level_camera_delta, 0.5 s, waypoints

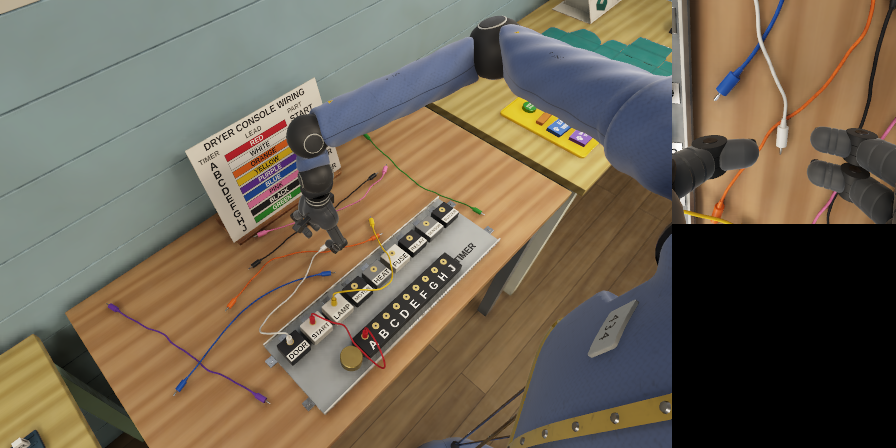R -58 969 680, 0 100 6, -74 -4 68, 40, tips 0 -32 159, 15 30 160, -15 31 160. Base. Camera 1031, -1 80 60, 100 2 0

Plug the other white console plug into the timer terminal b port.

R501535502501499496501t500499500i500500500m500501500 B500500500
